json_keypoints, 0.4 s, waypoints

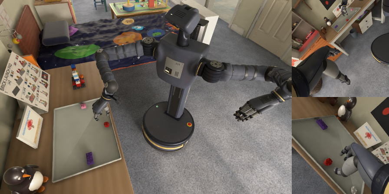R 577 -214 82, 0 0 -100, 96 -28 0, 31, tips 15 15 124, 15 79 125, 6 44 74, -10 40 66, -22 39 60. L 222 470 284, 0 0 -100, -71 70 0, 96, tips 15 12 123, 21 -106 124, 4 -106 125, -13 -107 122, -28 -104 102. Base. Camera 889 329 902, -55 -38 -74, -59 81 2
{"right": {"points": [577.4, -213.5, 201.8, 552.3, -206.5, 81.9, 601.3, -221.1, 81.6], "thumb": [14.7, 15.1, 124.1], "index": [14.7, 78.6, 125.4], "middle": [5.9, 43.8, 73.7], "ring": [-9.7, 40.1, 65.7], "little": [-21.7, 39.1, 59.8]}, "left": {"points": [221.9, 470.5, 404.2, 181.0, 511.0, 284.0, 263.3, 429.3, 284.4], "thumb": [15.1, 12.0, 123.1], "index": [21.1, -105.7, 124.2], "middle": [4.0, -106.2, 125.3], "ring": [-12.5, -106.9, 121.6], "little": [-28.1, -104.4, 102.2]}, "base": [0.0, 0.0, 0.000]}

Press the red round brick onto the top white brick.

{"right": {"points": [583.7, -192.8, 175.6, 559.4, -185.2, 55.6, 608.7, -199.6, 55.7], "thumb": [14.8, 14.6, 124.0], "index": [14.7, 78.7, 125.4], "middle": [5.8, 44.0, 73.6], "ring": [-9.8, 40.4, 65.2], "little": [-21.5, 39.1, 59.9]}, "left": {"points": [222.0, 470.5, 404.5, 181.1, 510.9, 284.2, 263.4, 429.2, 284.7]}, "base": [-0.1, 0.0, -0.001]}
